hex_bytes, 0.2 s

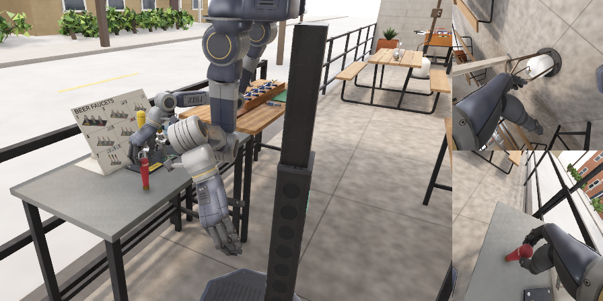R -292 554 1093, -1 100 0, -76 0 -65, 25, tips 15 27 124, 24 68 125, 6 67 125, -10 41 57, -21 40 52. L 33 470 609, 69 69 23, 22 -50 84, 96, tips 15 12 123, 21 -106 124, 4 -106 125, -13 -107 122, -28 -104 102. Base. Camera 682, 1 42 91, 100 -3 0

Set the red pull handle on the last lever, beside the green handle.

7CF7A67388018017C6E418008008008008008008008008007F580C7F0800800800800800800800800800000800800800800800800800800800800800800800800800800800800
